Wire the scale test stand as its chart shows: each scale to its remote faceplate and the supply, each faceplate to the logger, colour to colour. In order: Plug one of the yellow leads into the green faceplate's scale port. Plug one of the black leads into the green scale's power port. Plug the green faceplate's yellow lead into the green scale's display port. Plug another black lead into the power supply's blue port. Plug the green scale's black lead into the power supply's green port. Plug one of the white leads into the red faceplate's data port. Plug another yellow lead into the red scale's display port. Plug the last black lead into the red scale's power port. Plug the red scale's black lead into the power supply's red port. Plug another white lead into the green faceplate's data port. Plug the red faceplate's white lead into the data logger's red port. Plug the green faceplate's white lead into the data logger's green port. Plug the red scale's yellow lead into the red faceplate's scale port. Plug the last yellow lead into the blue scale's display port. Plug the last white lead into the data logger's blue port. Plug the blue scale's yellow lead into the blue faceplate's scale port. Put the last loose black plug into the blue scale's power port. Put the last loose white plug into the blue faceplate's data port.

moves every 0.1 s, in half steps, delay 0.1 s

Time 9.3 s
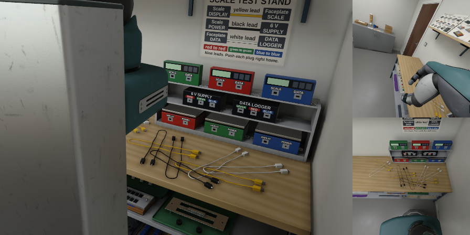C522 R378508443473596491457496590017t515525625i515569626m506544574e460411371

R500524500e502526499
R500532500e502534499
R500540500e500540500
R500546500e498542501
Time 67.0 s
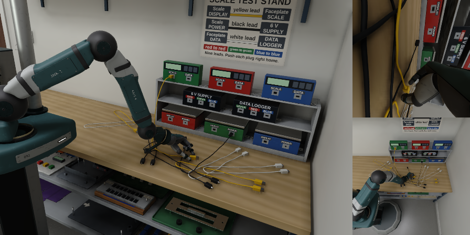C522 R522641496572564473541493591016t515526625i515569625m506543574e440527469

Rt500506500i500496500
Rt500506500i500495500
Rt500506499
Rt500506500i500495500
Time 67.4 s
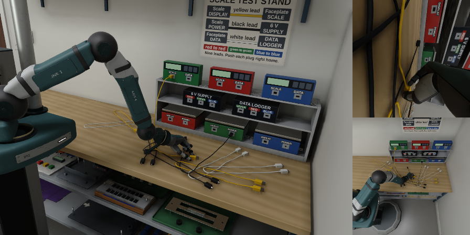C522 R522641496572564473541493591006t515533625i516563625m506543574e440527469

Rt500505500i500495500
Rt500502500i500497500
Rt501504498i501495498m500500499
Rt501510496i502490496m500500497
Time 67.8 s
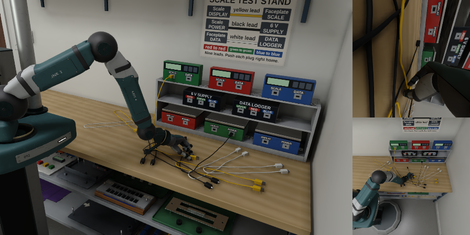C522 R522641496572564473541493591002t515535625i515561626m506544574e440527469

Rt501514495i502486495
Rm500500497
Rm500500497
Rm500500497
